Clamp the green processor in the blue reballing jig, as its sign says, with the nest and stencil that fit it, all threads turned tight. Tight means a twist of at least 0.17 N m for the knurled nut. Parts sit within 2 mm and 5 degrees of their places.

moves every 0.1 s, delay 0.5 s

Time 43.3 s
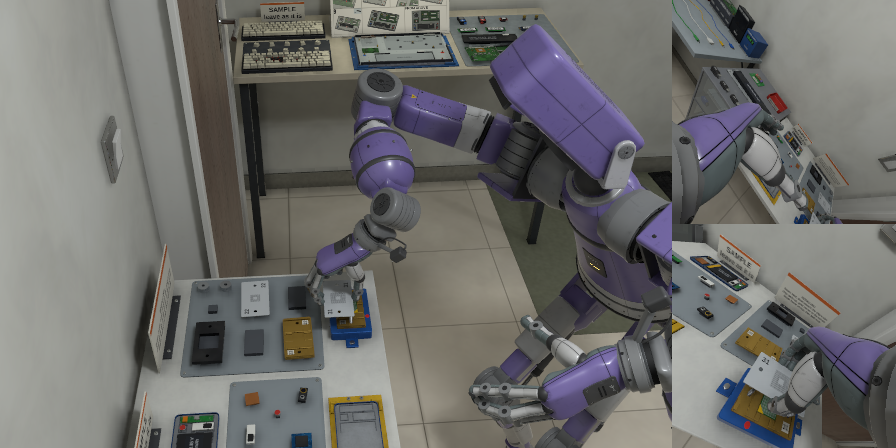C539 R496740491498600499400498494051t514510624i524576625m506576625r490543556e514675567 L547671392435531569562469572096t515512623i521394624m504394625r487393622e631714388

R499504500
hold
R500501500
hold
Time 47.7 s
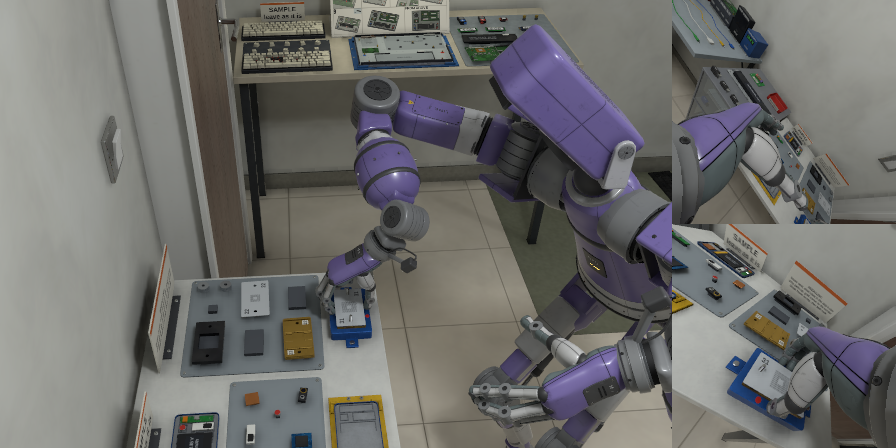C539 R498748492499600500400499493057t514507624i523579626m506579625r490543556e514678566 L547671392435531569562469572096t515512623i521394624m504394625r487393622e631714388

R470497491
R459498489r500500501
R453499487r500500501
R450500486500501500500
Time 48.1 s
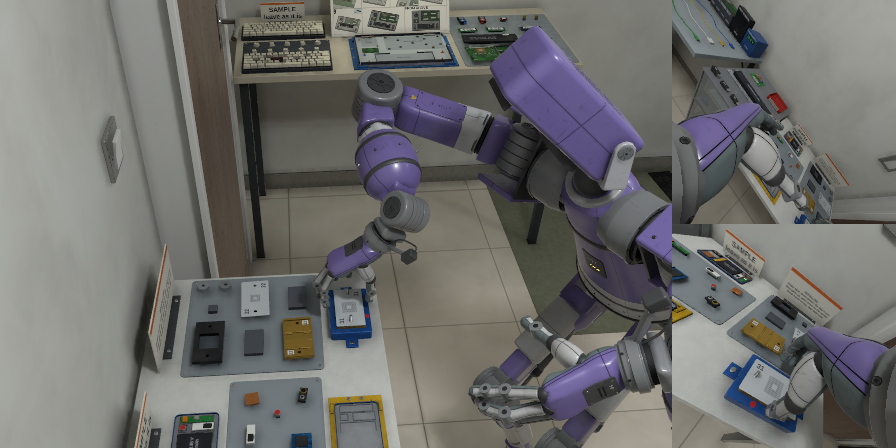C539 R497741492499600500400499493069t515504624i523588626m506588625r490540562e514675567 L547671392435531569562469572096t515512623i521394624m504394625r487393622e631714388

R449500485
R449500485e495502475
R448501485e495504471
R449500485e496507470
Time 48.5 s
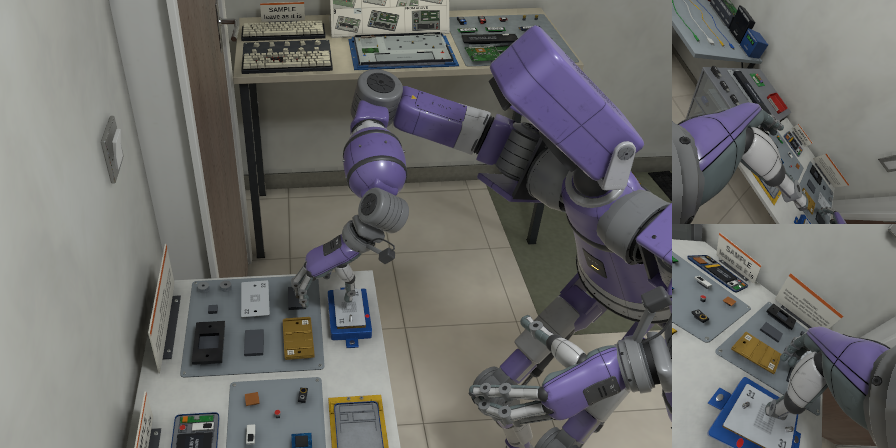C539 R483740488499600500400499493068t515505624i523588626m506588625r490540565e513676563 L547671392435531569562469572096t515512623i521394624m504394625r487393622e631714388

R449501486e496509464
R452502487500500500500e498512462
R455504487
R466508489
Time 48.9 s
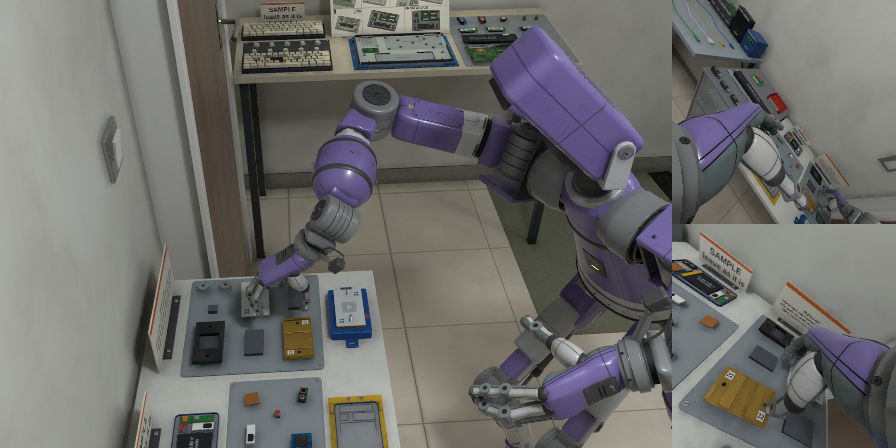C539 R462740481500600500400500493068t515505624i523588626m506588625r490540566e511677552 L547671392435531569562469572096t515512623i521394624m504394625r487393622e631714388

R476510493
R488511496
R496510498
R499508499
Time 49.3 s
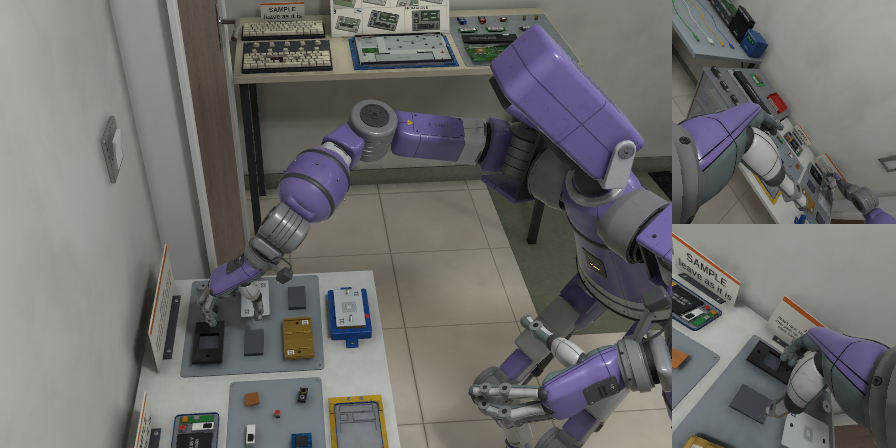C539 R441740476501600500400501493068t515505624i523588626m506588625r490540566e510682535 L547671392435531569562469572096t515512623i521394624m504394625r487393622e631714388

R499506500
R500504500
hold
hold
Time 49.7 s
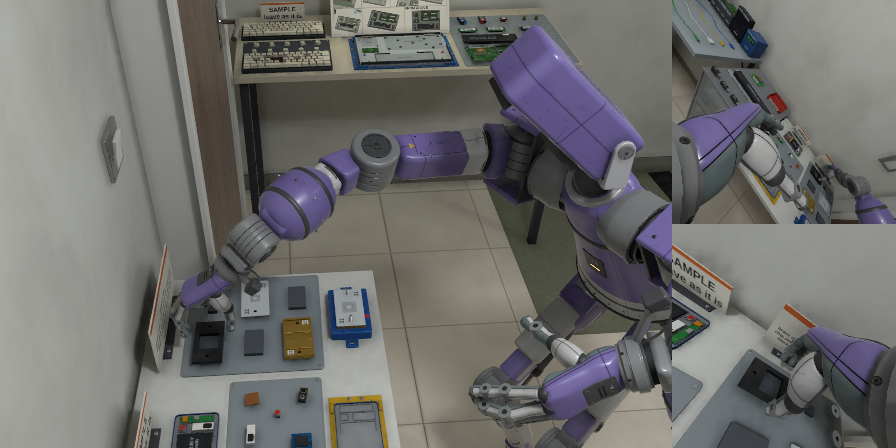C539 R432744473501600500400501493068t515505624i523588626m506588625r490540566e511688527 L547671392435531569562469572096t515512623i521394624m504394625r487393622e631714388

hold
R499502500
R499505500
R500508500
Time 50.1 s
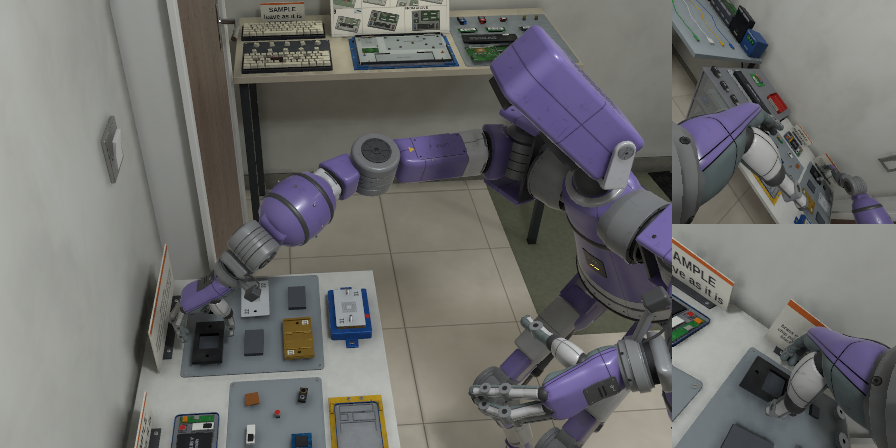C539 R432747473500600500400500493068t515505624i523588626m506588625r490540566e511689527 L547671392435531569562469572096t515512623i521394624m504394625r487393622e631714388

R500508500
R500508500
R500507500
R500505500
R500503500
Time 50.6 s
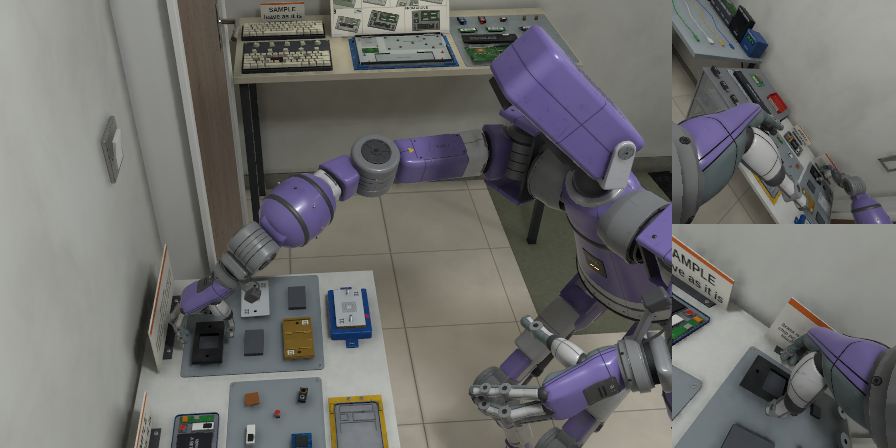C539 R432748473500600500400500493068t515505624i523588626m506588625r490540566e511690526 L547671392435531569562469572096t515512623i521394624m504394625r487393622e631714388

hold
hold
hold
Rt500505500i500496500m500495500
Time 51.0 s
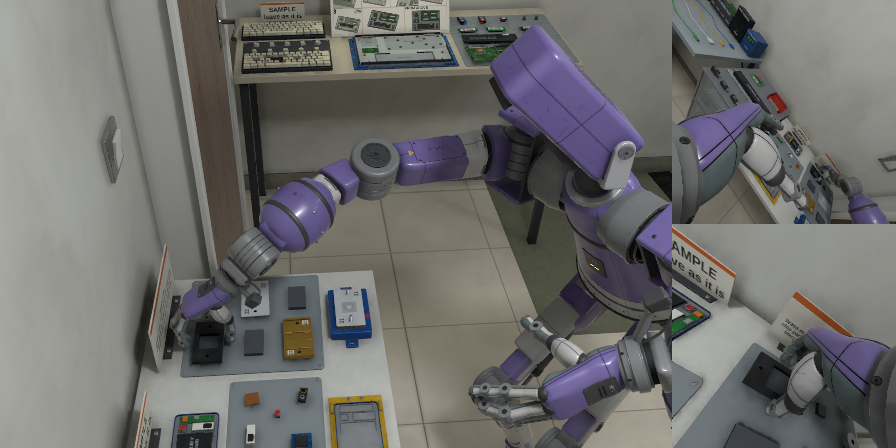C539 R432751473500600500400500493068t515505624i523588626m506588625r490540566e511691526 L547671392435531569562469572096t515512623i521394624m504394625r487393622e631714388

hold
Rt500505500i500496500m500495500
Rt500504500i500495500m500495500
Rt500504500m500495500
Rt500504500i500495500m500495500
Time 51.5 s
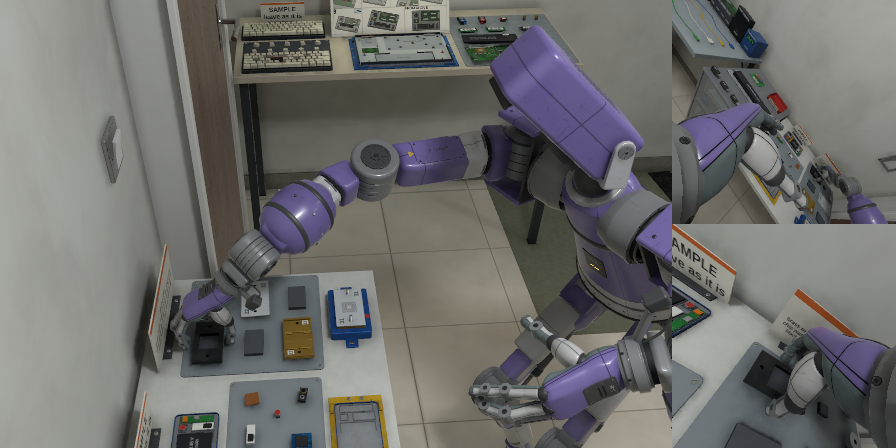C539 R432752473500600500400500493066t515506624i523587626m506587626r490540566e511691526 L547671392435531569562469572096t515512623i521394624m504394625r487393622e631714388

Rt500499500i500495500m501500500
Rt500501500i500499500m500499500
Rt500508500i500498500m500496499r500500499
Rt501516498i500495499m500493498r500500497
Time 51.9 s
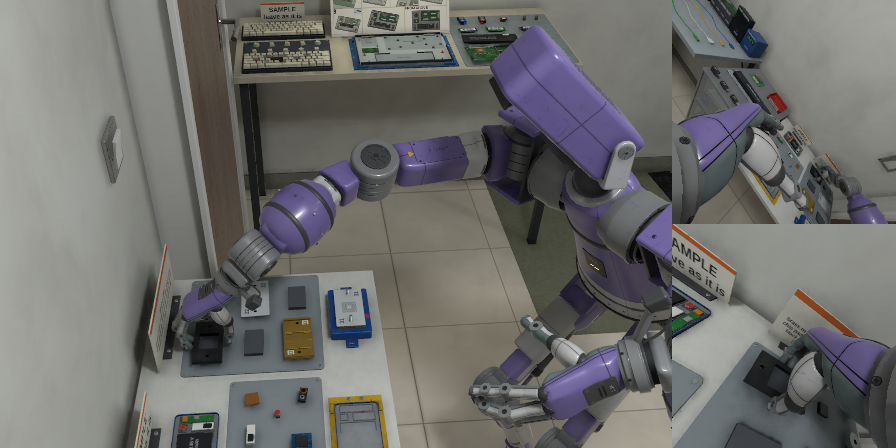C539 R432752473500600500400500493055t515511624i523581626m506581626r490540566e511691526 L547671392435531569562469572096t515512623i521394624m504394625r487393622e631714388

Rt501519498i499493499m500491498
Rr500500497
Rt501518498i499491499m500490498r500500497
hold
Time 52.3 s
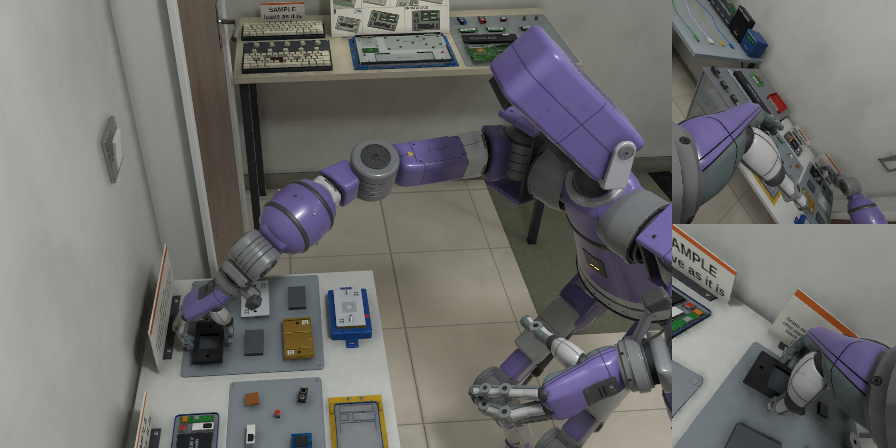C539 R432752473500600500400500493053t515512625i524579626m506579626r490540565e511691526 L547671392435531569562469572096t515512623i521394624m504394625r487393622e631714388

R500499500r500500497
R500497500
R500494500t500518497r500501497
R500492500
R501491501
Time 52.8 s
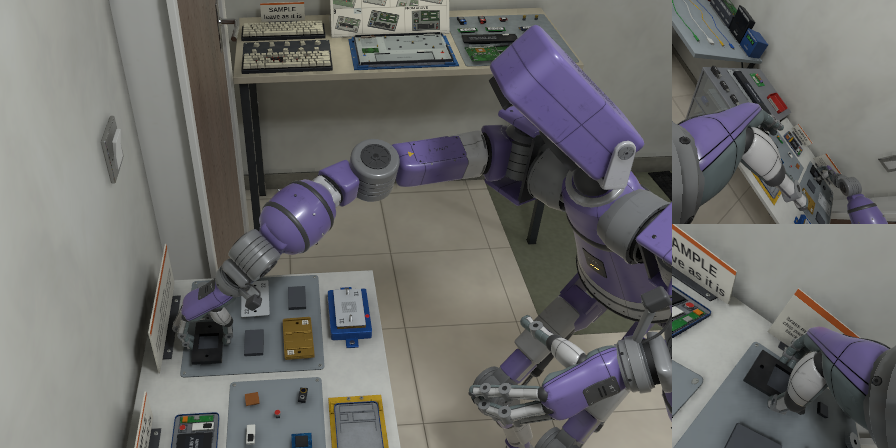C539 R432752473500600500400500493051t516513625i523579625m507579625r490540561e511691526 L547671392435531569562469572096t515512623i521394624m504394625r487393622e631714388

R501490501r500501498
R500490500
R499492499
hold
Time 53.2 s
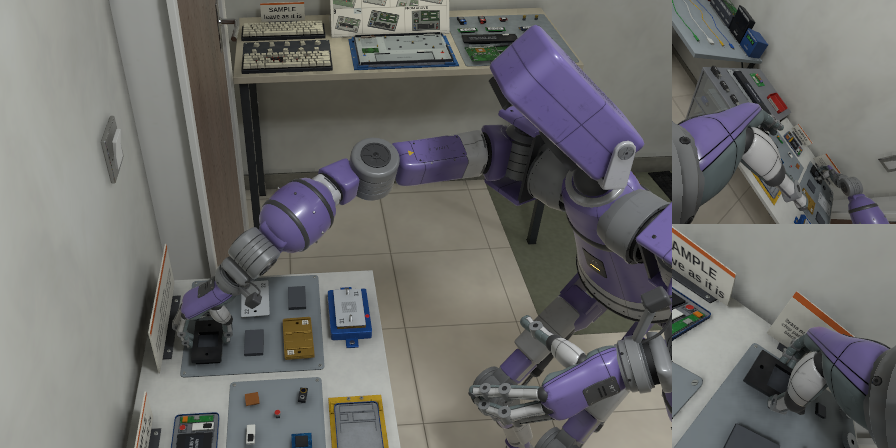C539 R432750473500600500400500493051t515513624i523579625m507579625r490541558e511690526 L547671392435531569562469572096t515512623i521394624m504394625r487393622e631714388

R500498500
hold
hold
hold
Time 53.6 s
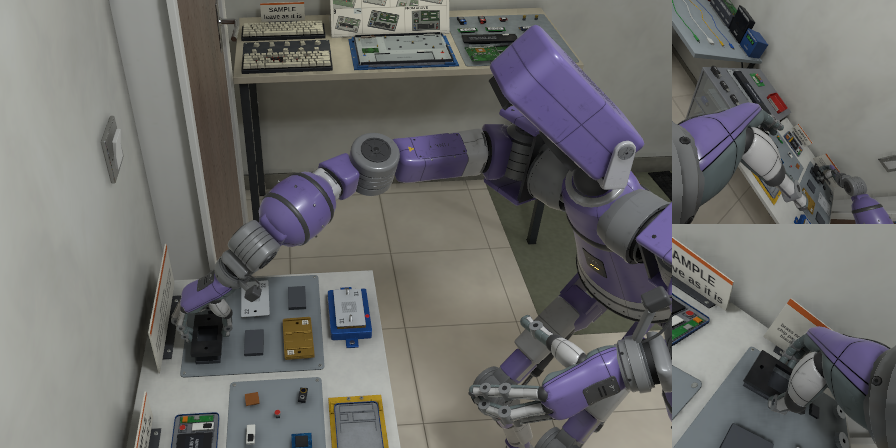C539 R432746473500600500400500493051t515513624i524579625m507579625r490542556e511689527 L547671392435531569562469572096t515512623i521394624m504394625r487393622e631714388

R505498502
R512495504
R524492507
R534490510499500500500
R544490513
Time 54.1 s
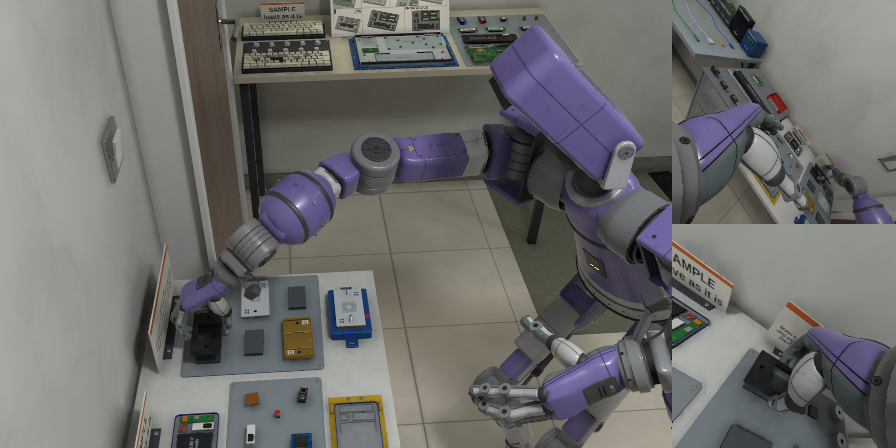C539 R432745473500600500400500493051t515513624i524579625m507579625r490542556e511688527 L547671392435531569562469572096t515512623i521394624m504394625r487393622e631714388

R549491514t502518498m499490498r500501500
R552495514
R552498514e506488532
R552499515
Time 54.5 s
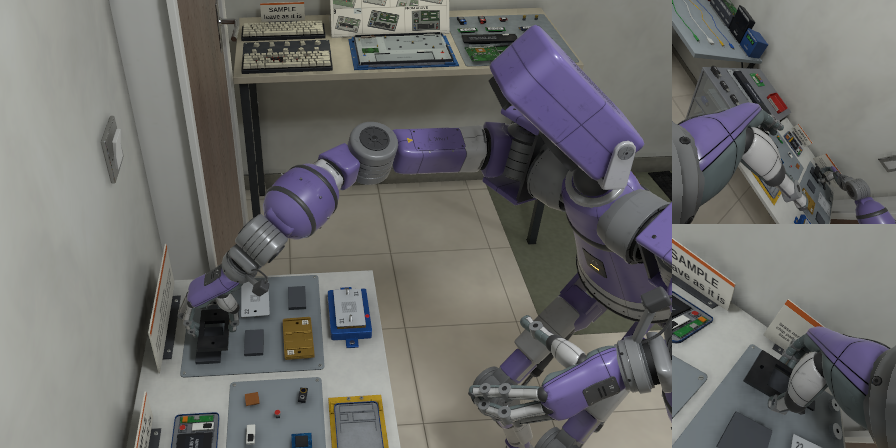C539 R439743475500600500400500493051t515513624i524579625m507579625r490542556e510682539 L547671392435531569562469572096t515512623i521394624m504394625r487393622e631714388

R553500515
R552500515500499499500
R551500515
R548500514e505497514
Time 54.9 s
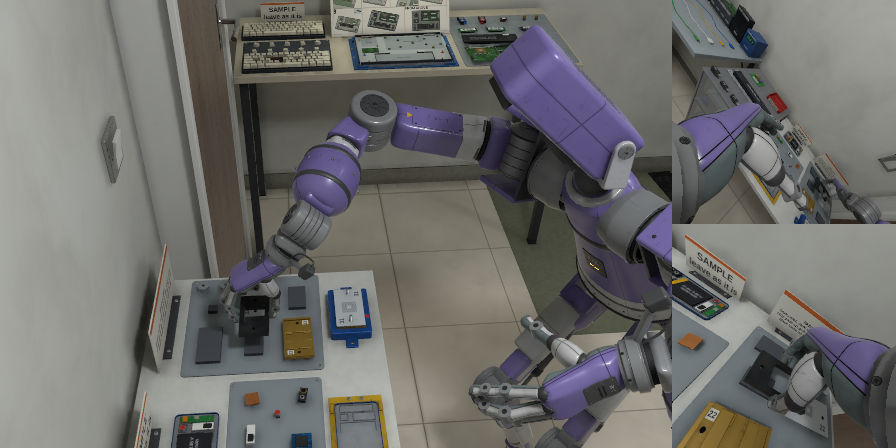C539 R460740481499600499400499493051t516513625i523579625m506579625r490543556e511677554 L547671392435531569562469572096t515512623i521394624m504394625r487393622e631714388

R541500511e504495508
R531501508t500519497
R520502506
R510503503
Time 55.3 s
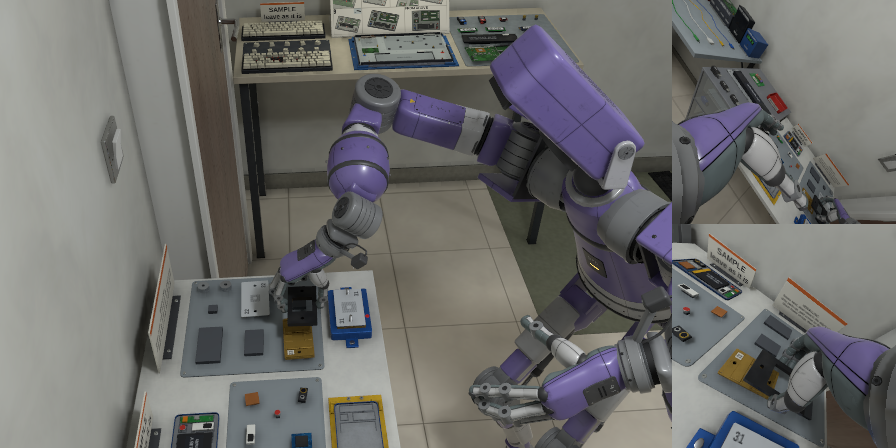C539 R482740487499600499400499493051t516513625i523579625m506579625r490543556e514676565 L547671392435531569562469572096t515512623i521394624m504394625r487393622e631714388

R503505500500500499500
R500505499
R500503500
hold
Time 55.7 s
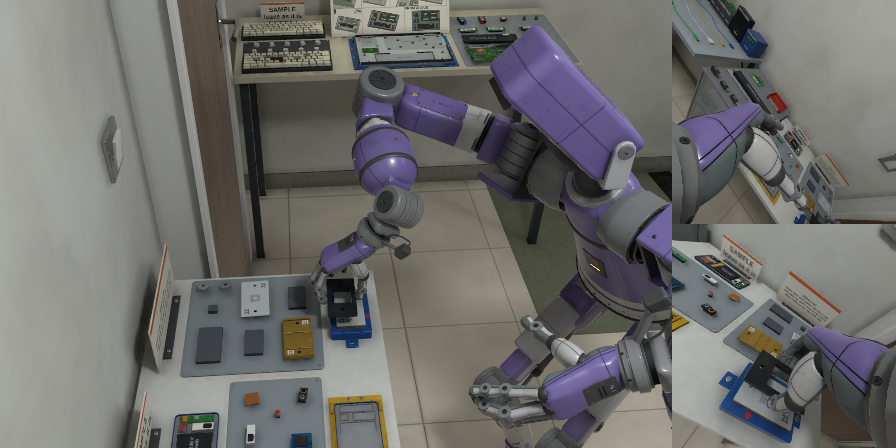C539 R497740492499600499400499493051t516513625i523579625m506579625r490543556e515675568 L547671392435531569562469572096t515512623i521394624m504394625r487393622e631714388

hold
hold
hold
R500500500
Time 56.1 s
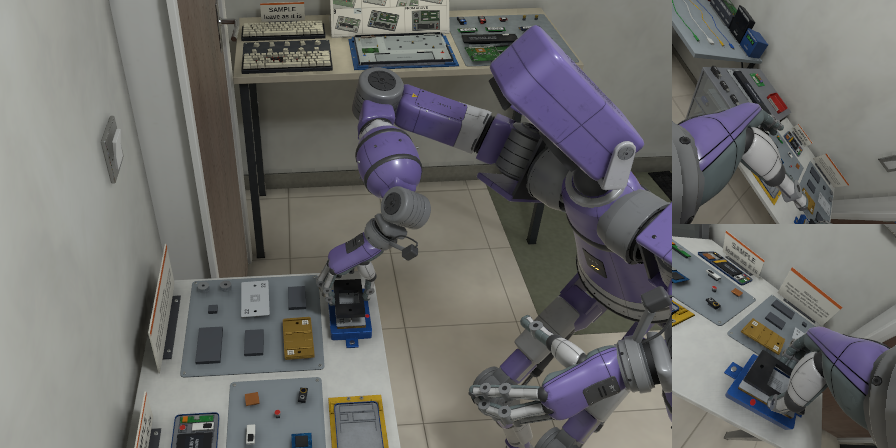C539 R499742492500600499400500493051t516513624i523579625m506579625r490543556e515675568 L547671392435531569562469572096t515512623i521394624m504394625r487393622e631714388

hold
Rt499518497
hold
R500500500
R500501500500499500500
R500502500
R500502500
R500502500
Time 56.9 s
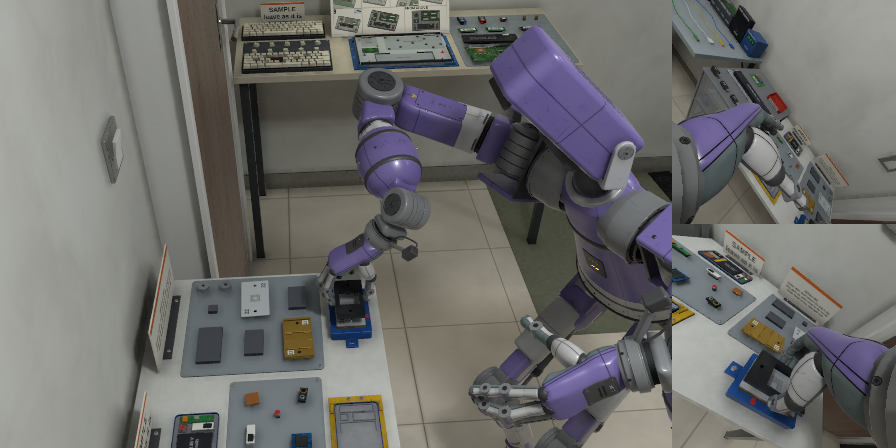C539 R499742492500600499400500493051t515513624i523579625m506579625r490543556e515675568 L547671392435531569562469572096t515512623i521394624m504394625r487393622e631714388

R500502500
R500502500
R500502500
Rt502519498
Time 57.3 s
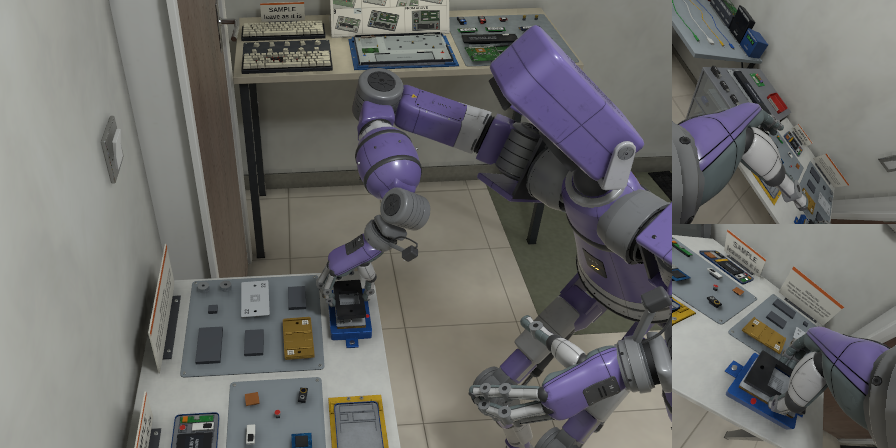C539 R499743492500600499400500492051t514513624i523579625m506579625r490543556e515676568 L547671392435531569562469572096t515512623i521394624m504394625r487393622e631714388

R500501500
hold
hold
hold
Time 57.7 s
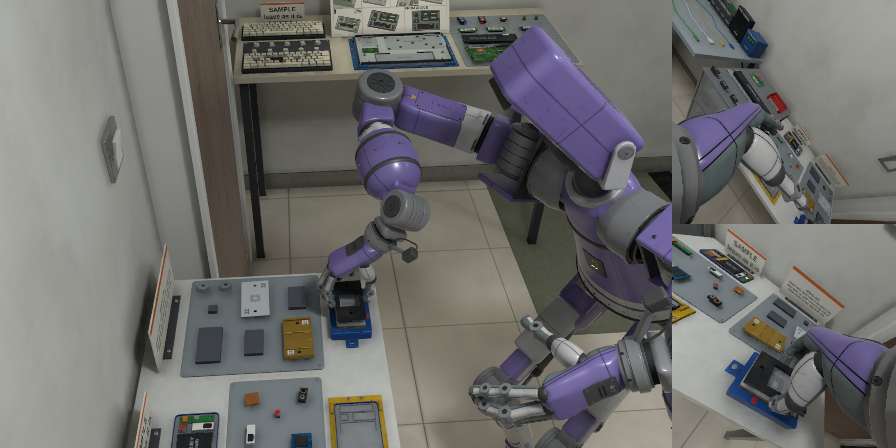C539 R499744492500600499400500492051t514513624i523579625m506579625r490543556e514676568 L547671392435531569562469572096t515512623i521394624m504394625r487393622e631714388

R500501500500499500500
R500503500
R500505500500499500500
R500506500500499500500
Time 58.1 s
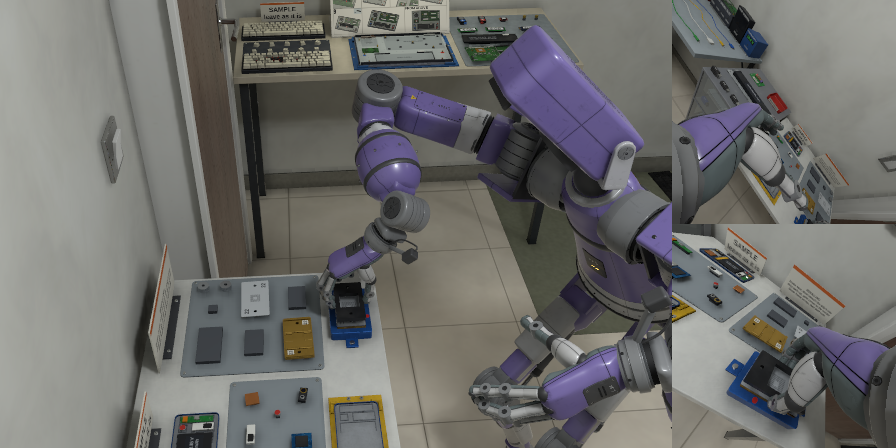C539 R499744492500600499400500492051t515513625i523579625m506579625r490543556e514676568 L547671392435531569562469572096t515512623i521394624m504394625r487393622e631714388

R500505500
R500504500
R500503500
hold
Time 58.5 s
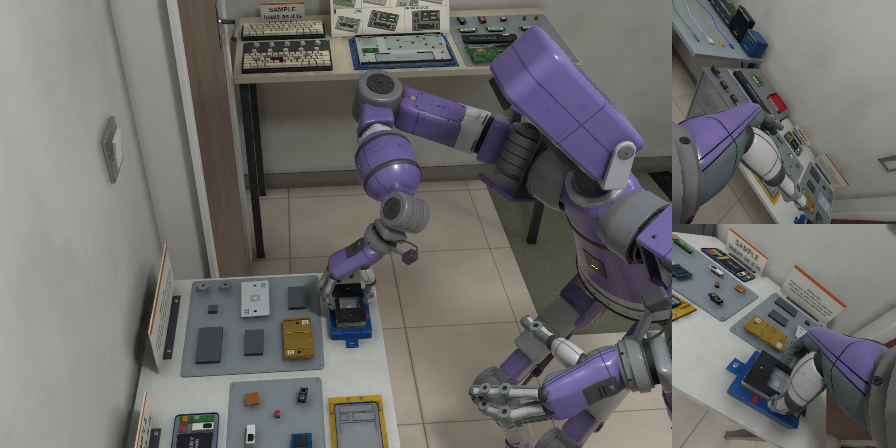C539 R499745492500600499400500491051t515513625i523579625m506579625r490543556e514677568 L547671392435531569562469572096t515512623i521394624m504394625r487393622e631714388

hold
Rt500509499i500496500m500495499
R500500500t500499500i500499500m500499500
Ri500501500m500501500
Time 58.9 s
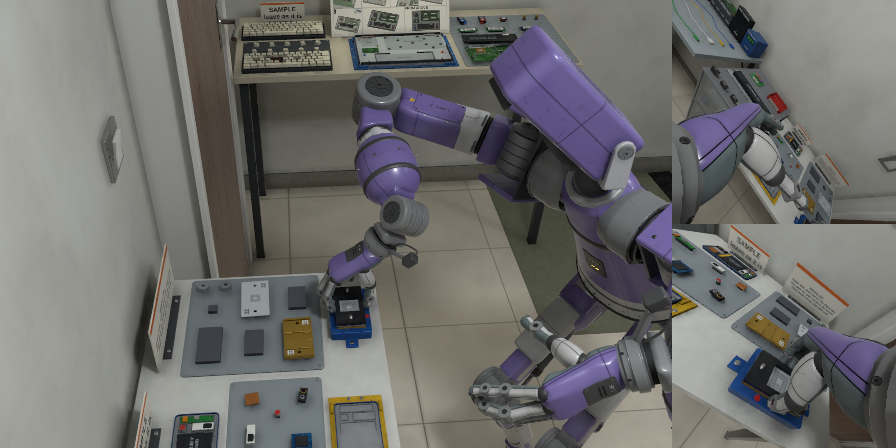C539 R499747492500600499400500490051t516513625i523579625m506579625r490543556e514678568 L547671392435531569562469572096t515512623i521394624m504394625r487393622e631714388

R500499500t500499500i500502500m500502500
R500496500t500499500i500502500m500502500
R500493500t500498500i500503500m500503500
R500490500t500495500i500505500m500506500r500499504
R498488501t499497500m500505500r500499505
R492488502500501500500r500499505
R486489504501502500500r500499505
R486493504501503500500r500499505
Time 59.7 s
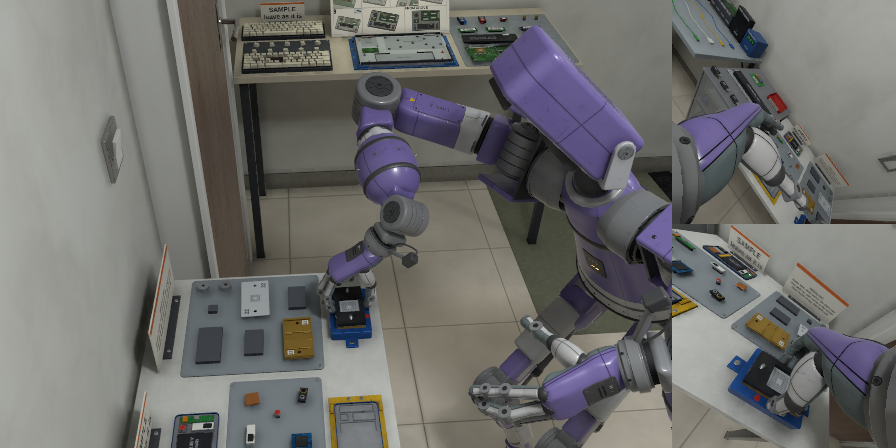C539 R499746492500600499400500490056t516510625i523581626m506581626r490543556e514677568 L547671392435531569562469572096t515512623i521394624m504394625r487393622e631714388

R490497503r500499504
R495499502
hold
R500500500
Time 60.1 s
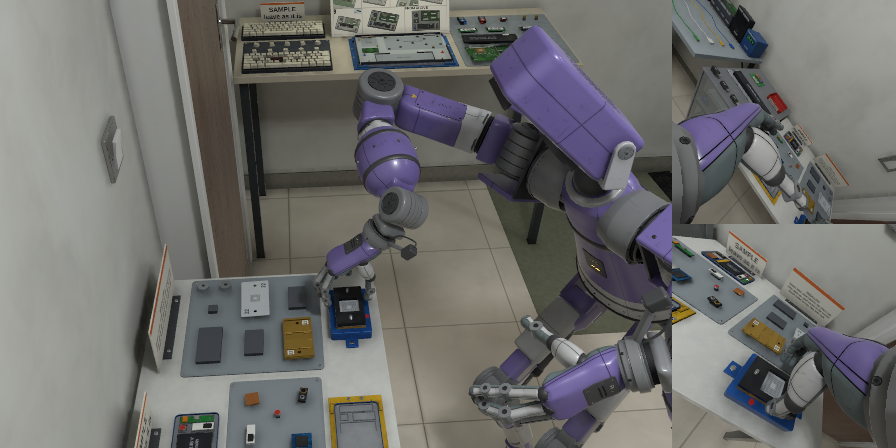C539 R497741493500600499400500491065t515507625i523586626m506586626r490542561e515676570 L547671392435531569562469572096t515512623i521394624m504394625r487393622e631714388

hold
R499500500t500502500i500498500m500497500
R495500502500502500500t500508500i500492500m500491500
R488500504500505500500t500511500i500488500m500488500
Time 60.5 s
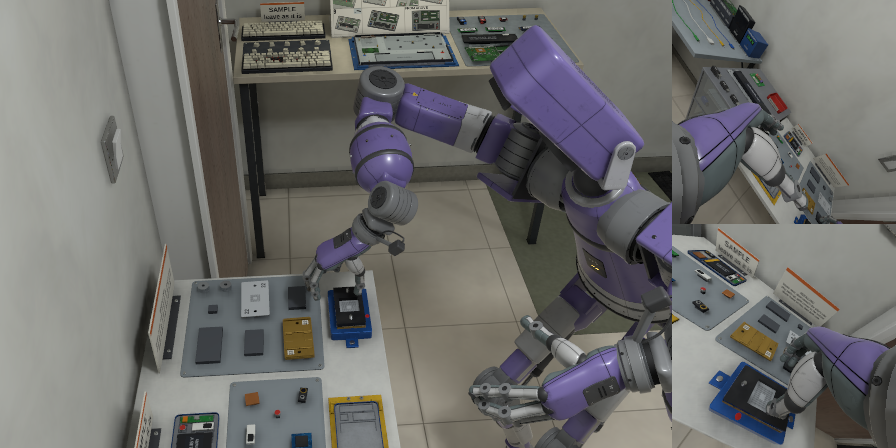C539 R493740494500600500400500493065t515507625i523586626m506586626r490541566e515676570 L547671392435531569562469572096t515512623i521394624m504394625r487393622e631714388

R477500507500510500500t500511500i500489500m500489500e500496497
R467500510501513500500t500508500i500495500m500494500e499497496
R458500513500515501500t500503500i500497500e498501495
R452501515500516501500t500499500m500499500
R449500516500516500500t500504499i500496499m500497499r500500499
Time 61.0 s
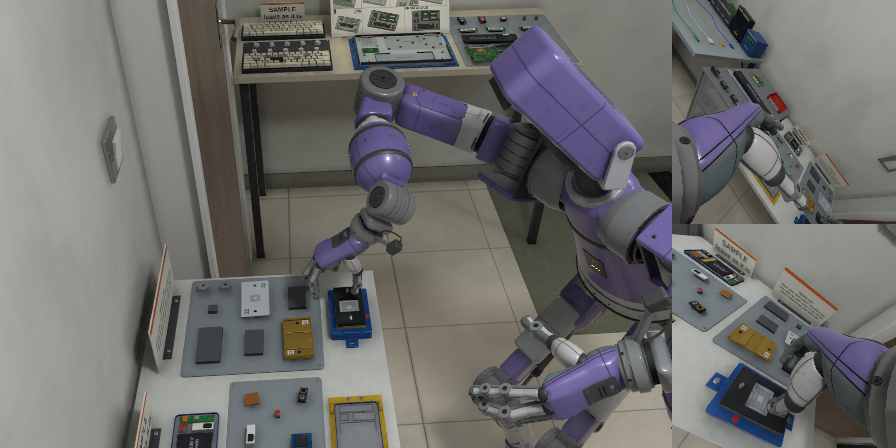C539 R491740495500600500400500496050t515513625i524578626m506578626r490541566e515676570 L547671392435531569562469572096t515512623i521394624m504394625r487393622e631714388

R448500516500516500500t500502500i500499500m501500500r500499500
R449500516500516501500i500501500
R449500516500516501500m500501500r500500501
R451502515500516501500i500501500
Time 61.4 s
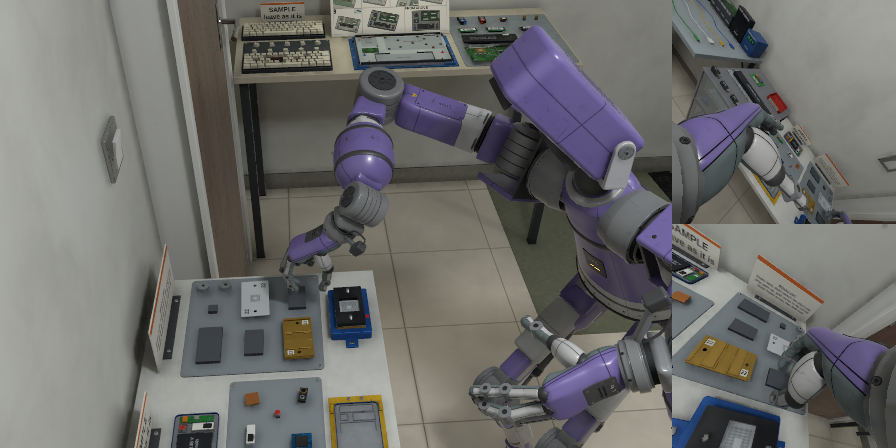C539 R474740500500600500402500518038t515520625i523572626m506572626r490541566e515676568 L547671392435531569562469572096t515512623i521394624m504394625r487393622e631714388

R455504514500516501500
R465508511500513501500
R475510507500510501500
R487511504501506501500
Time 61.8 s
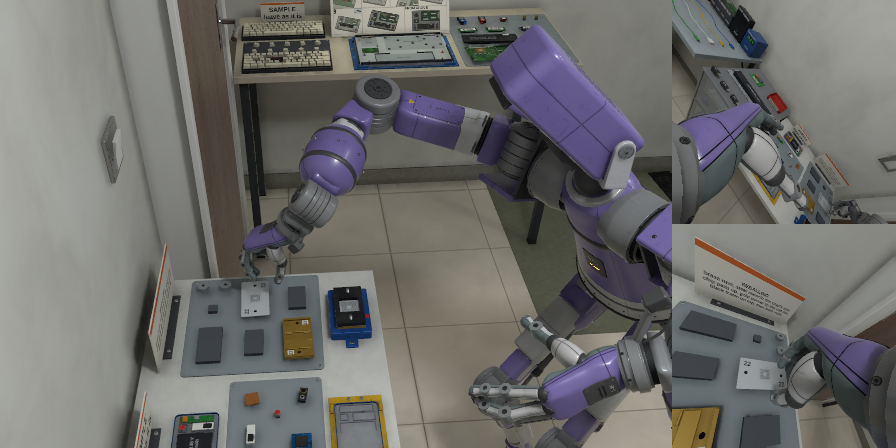C539 R452740507501600500409501540035t515522625i523572625m507572625r490540566e512678562 L547671392435531569562469572096t515512623i521394624m504394625r487393622e631714388

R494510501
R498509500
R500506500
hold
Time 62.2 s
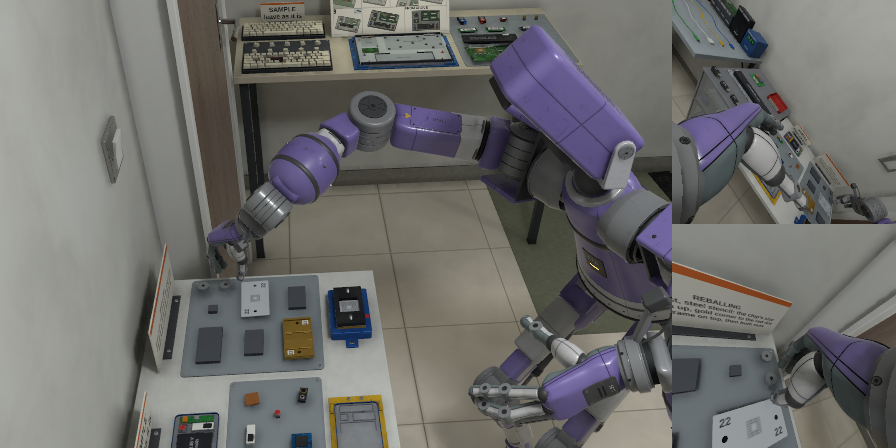C539 R437743512501600499418501558035t515522625i524572625m506572625r490540566e510682551 L547671392435531569562469572096t515512623i521394624m504394625r487393622e631714388

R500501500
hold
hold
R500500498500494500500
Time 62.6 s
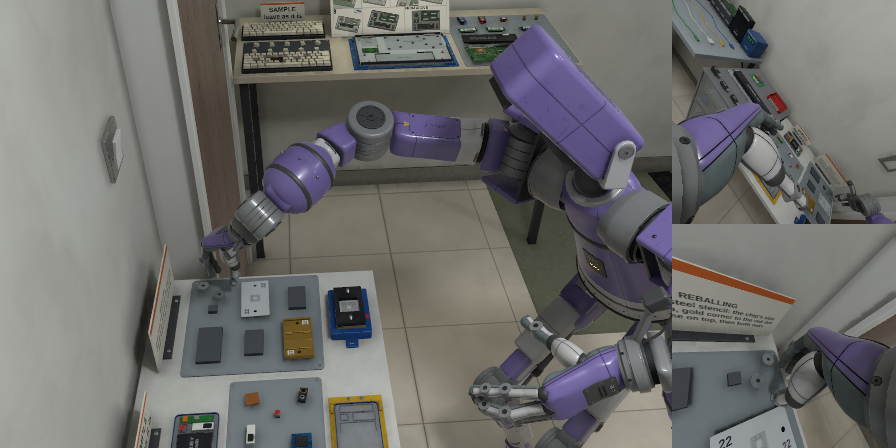C539 R435747512500600500419500559035t515522625i524572625m506572625r490540566e510684549 L547671392435531569562469572096t515512623i521394624m504394625r487393622e631714388

R499500496500487500500
R498500493499475500500
R497500490499464500500e503497523 Le499500500
R496500489500459500500
R496499488500459500500
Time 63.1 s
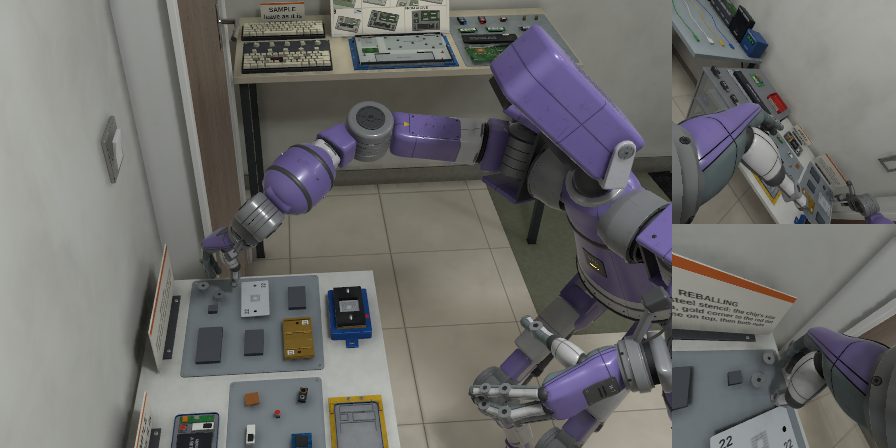C539 R435747512500600500417500556035t515522625i524572625m506572625r490540566e510684550 L547671392435531569562469572096t515512623i521394624m504394625r487393622e631714388

R497500490500466500500
R497500494499477500500
R499500497499487500500
hold
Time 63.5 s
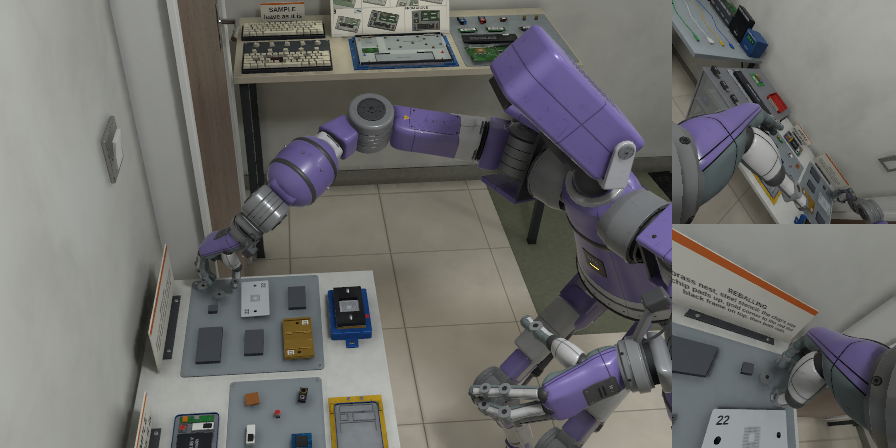C539 R434747508500600500401500514035t515522625i524572625m506572625r490540566e511683558 L547671392435531569562469572096t515512623i521394624m504394625r487393622e631714388

hold
hold
hold
R500503500
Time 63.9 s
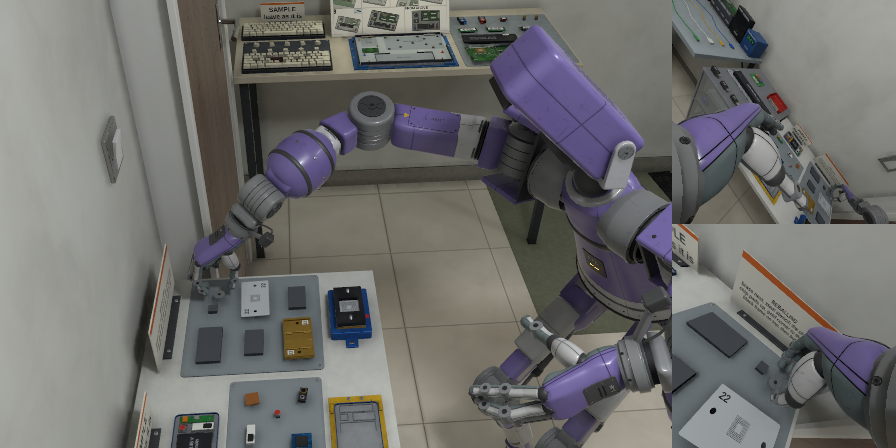C539 R433747505500600500403500477035t515522625i524572625m506572625r490540566e511685561 L547671392435531569562469572096t515512623i521394624m504394625r487393622e631714388

R500506500
R499509499
R499509499
R500508500
R500507500
R500505500
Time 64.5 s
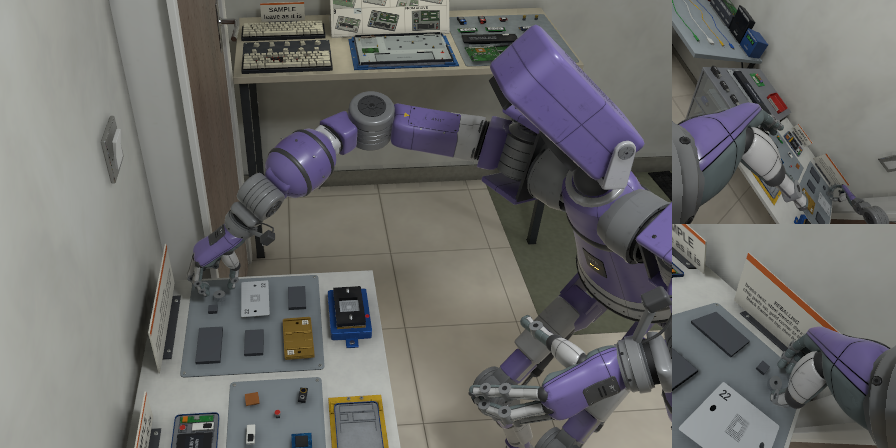C539 R433748505500600500403500476035t515522625i524572625m506572625r490540566e511686562 L547671392435531569562469572096t515512623i521394624m504394625r487393622e631714388

R500503500
hold
hold
hold
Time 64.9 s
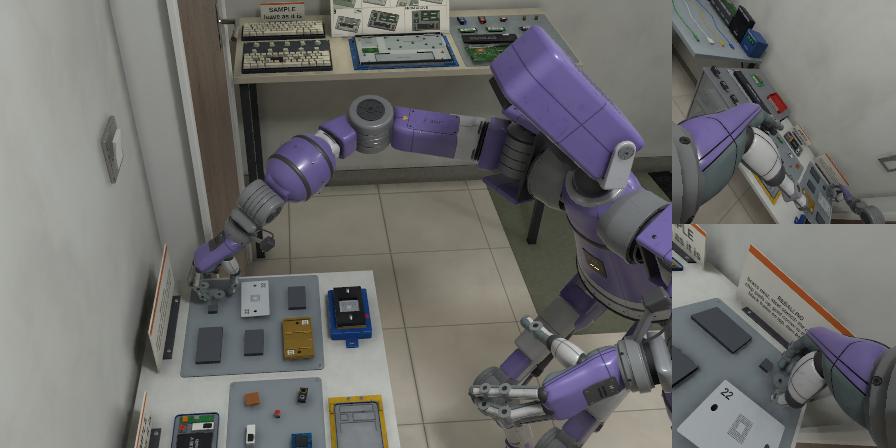C539 R433751505500600500403500476035t515522625i524572625m506572625r490540566e511688561 L547671392435531569562469572096t515512623i521394624m504394625r487393622e631714388

Rt500506500i500495500m500495500
hold
Rt500506500i500495500m500495500
Rt500505500i500495500m500495500
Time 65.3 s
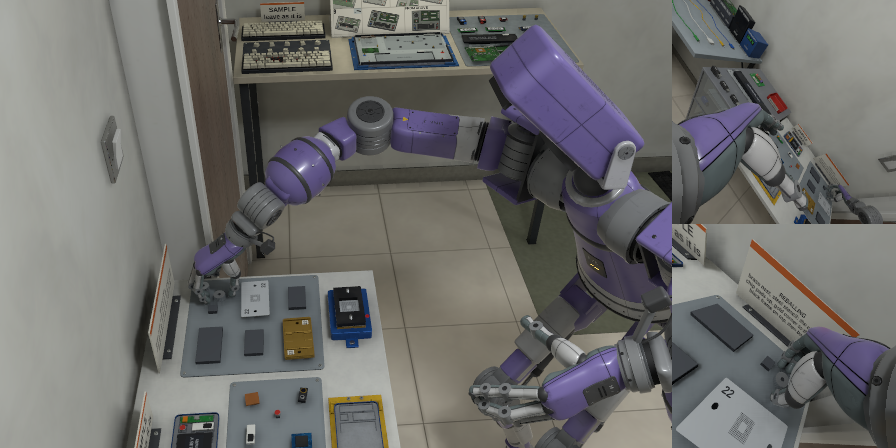C539 R433752505500600500403500476035t515522625i524572625m506572625r490540566e511688561 L547671392435531569562469572096t515512623i521394624m504394625r487393622e631714388

Rt500505500i500495500m500495500
Rt500505500i500495500m500495500
Rt500501500i500494500m501500500
Rt500507498i500497499m500498499r500500499
Rt501514496i499495498m500495498r500500497
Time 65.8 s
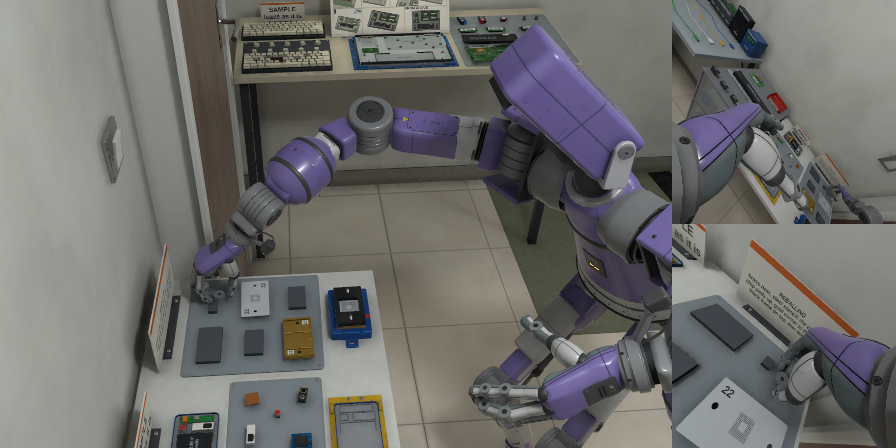C539 R433752505500600500403500476022t515528625i524566625m506565625r490540566e511688561 L547671392435531569562469572096t515512623i521394624m504394625r487393622e631714388

Rt502517494i499495497m499493497
Rt502515495i499493498r500500497
Rt502515496i498491498m500491497r500500497
R500499500t501515496m500491497r500500497
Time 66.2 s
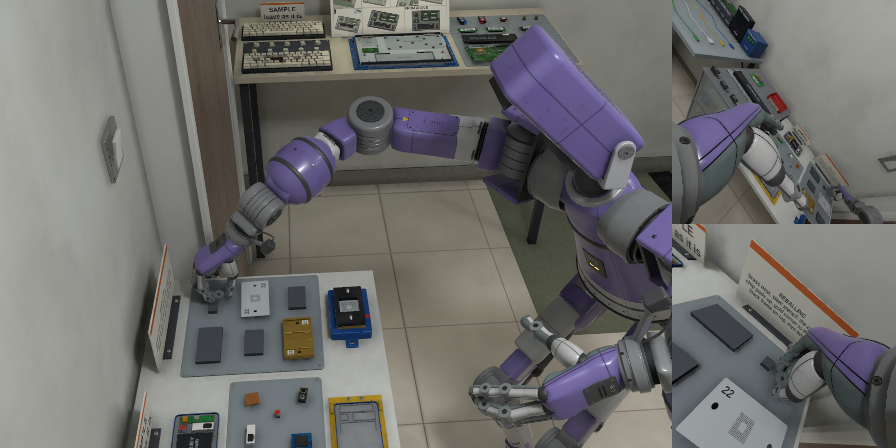C539 R433752505500600500403500476018t515530625i524562626m507563625r490540566e511688561 L547671392435531569562469572096t515512623i521394624m504394625r487393622e631714388

R500497500t501516495i498491497r500500497
R500494500r500500497
R500492500t501518494
R500491500r500501498
